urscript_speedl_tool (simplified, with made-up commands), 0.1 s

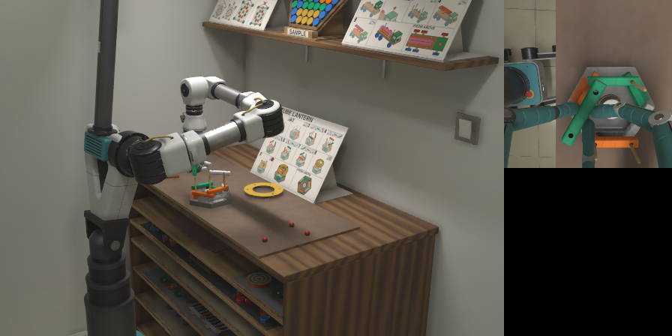R -200 733 2185, 0 100 0, 100 0 10, 13, tips 0 -19 199, 9 5 198, -8 5 199. Base. Camera 863, 0 32 95, 100 0 0

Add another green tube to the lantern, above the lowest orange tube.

speedl(in_tool([-0.001, 0.009, 0.026, 0.00, 0.00, 0.05]), a=5)
rq_move(255)
set_thumb([0.000, 0.000, 0.000])
set_index([0.000, 0.000, 0.000])
set_middle([0.000, 0.000, 0.000])
set_base([0.000, 0.000, 0.00])
